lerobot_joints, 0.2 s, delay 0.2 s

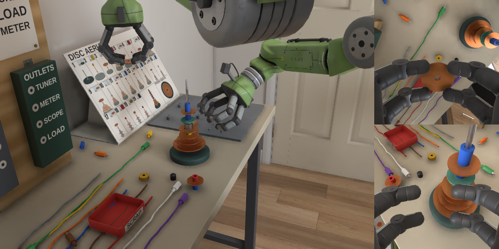R joints 14 -7 57 28 87 -100 23, 547 -98 111, 21 80 -57, 96 -26 -2, 32, tips 18 -24 131, 18 24 130, -18 23 130, -18 -23 130. L joints -14 43 47 12 45 -127 115, 655 55 280, 0 0 -100, -56 -83 0, 18, tips 18 18 131, 18 -15 131, -18 -14 131, -18 15 130. Torso joints 810. Base. Camera -74 488 520, 69 -57 -44, -65 -76 -4
{"right_j1.pos": 13.6, "right_j2.pos": -7.1, "right_j3.pos": 57.5, "right_j4.pos": 28.5, "right_j5.pos": 86.6, "right_j6.pos": -99.7, "right_j7.pos": 23.4, "right_grip.pos": 26, "right_thumb_x.pos": 18.3, "right_thumb_y.pos": -24.3, "right_thumb_z.pos": 130.6, "right_index_x.pos": 18.4, "right_index_y.pos": 24.2, "right_index_z.pos": 130.4, "right_middle_x.pos": -18.4, "right_middle_y.pos": 23.4, "right_middle_z.pos": 130.3, "right_ring_x.pos": -18.4, "right_ring_y.pos": -23.5, "right_ring_z.pos": 130.4, "left_j1.pos": -13.8, "left_j2.pos": 42.7, "left_j3.pos": 46.8, "left_j4.pos": 12.2, "left_j5.pos": 45.3, "left_j6.pos": -126.9, "left_j7.pos": 114.6, "left_grip.pos": 14, "left_thumb_x.pos": 18.2, "left_thumb_y.pos": 18.4, "left_thumb_z.pos": 130.5, "left_index_x.pos": 18.4, "left_index_y.pos": -15.2, "left_index_z.pos": 131.2, "left_middle_x.pos": -18.4, "left_middle_y.pos": -14.1, "left_middle_z.pos": 130.8, "left_ring_x.pos": -18.4, "left_ring_y.pos": 15.5, "left_ring_z.pos": 130.3, "t1.pos": 809.9, "forward.pos": 0.0, "left.pos": 0.0, "turn_left.pos": 0.0}

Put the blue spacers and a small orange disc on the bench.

{"right_j1.pos": 12.9, "right_j2.pos": -3.0, "right_j3.pos": 58.2, "right_j4.pos": 27.5, "right_j5.pos": 86.7, "right_j6.pos": -98.9, "right_j7.pos": 26.4, "right_grip.pos": 26, "right_thumb_x.pos": 18.3, "right_thumb_y.pos": -25.0, "right_thumb_z.pos": 131.3, "right_index_x.pos": 18.4, "right_index_y.pos": 24.0, "right_index_z.pos": 130.2, "right_middle_x.pos": -18.4, "right_middle_y.pos": 23.5, "right_middle_z.pos": 130.2, "right_ring_x.pos": -18.4, "right_ring_y.pos": -23.6, "right_ring_z.pos": 130.3, "left_j1.pos": -13.9, "left_j2.pos": 42.6, "left_j3.pos": 46.9, "left_j4.pos": 12.2, "left_j5.pos": 45.2, "left_j6.pos": -126.9, "left_j7.pos": 114.7, "left_grip.pos": 2, "left_thumb_x.pos": 18.2, "left_thumb_y.pos": 14.8, "left_thumb_z.pos": 128.8, "left_index_x.pos": 18.4, "left_index_y.pos": -9.3, "left_index_z.pos": 128.7, "left_middle_x.pos": -18.4, "left_middle_y.pos": -8.9, "left_middle_z.pos": 128.1, "left_ring_x.pos": -18.4, "left_ring_y.pos": 10.4, "left_ring_z.pos": 128.1, "t1.pos": 809.9, "forward.pos": 0.0, "left.pos": -0.1, "turn_left.pos": 0.0}
